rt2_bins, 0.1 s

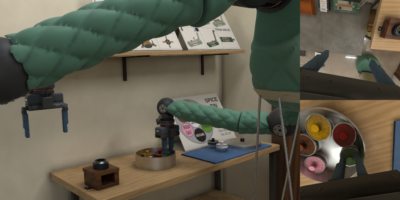R 823 -31 876, 0 0 -100, 13 -99 0, 25. L 630 563 1083, 0 0 -100, 0 -100 0, 110. Base. Camera -499 846 1295, 85 -51 -11, -52 -86 -4

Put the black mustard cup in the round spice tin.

0 129 124 138 128 128 128 197 128 128 128 128 128 128 0 128 128 128
